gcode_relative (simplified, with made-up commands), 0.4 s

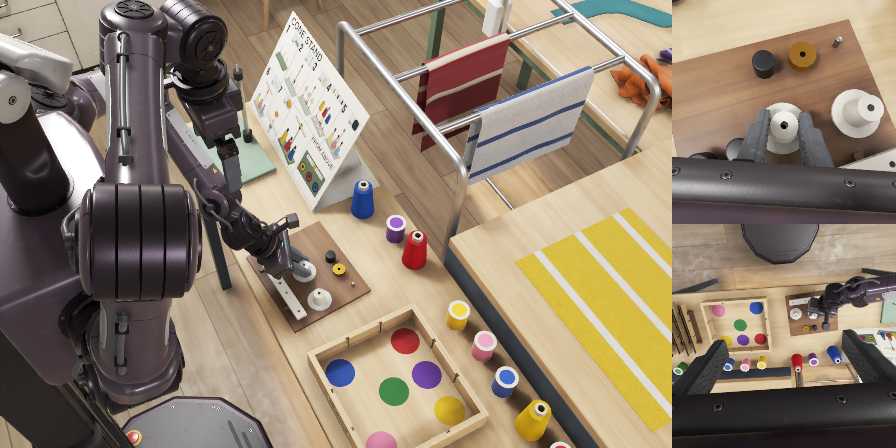R 282 5 620, 0 0 -100, 0 100 0, 110. L 453 126 36, 56 -19 -81, -31 -95 0, 26. Base. Camera 126 -639 1327, 28 52 -81, 88 -48 0

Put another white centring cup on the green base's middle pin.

T2 G91 G1 X0.0 Y0.9 Z16.8 A-0.1 B0.1 C0.0 S20.3
